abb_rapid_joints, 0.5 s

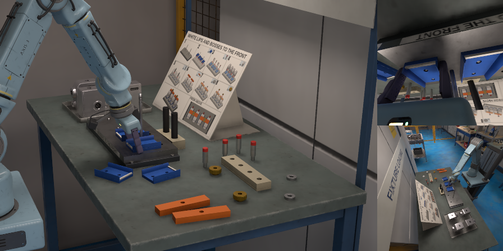R joints -32 32 -10 119 -7 19 22, 504 180 49, 24 0 -97, 0 100 0, 66. Torso joints 522. Base. Camera -53 -1456 707, 39 86 -33, 91 -41 0
MoveAbsJ [-31.8,31.7,-9.6,119.4,-7.1,18.9,21.5], vmax, fine, tool0;
g_MoveTo 66.2;
Set_torso [521.7];
Set_base [0.0,0.0,0.0];

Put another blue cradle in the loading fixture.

MoveAbsJ [-32.2,29.2,-9.8,118.7,-8.2,22.6,20.5], vmax, fine, tool0;
g_MoveTo 65.5;
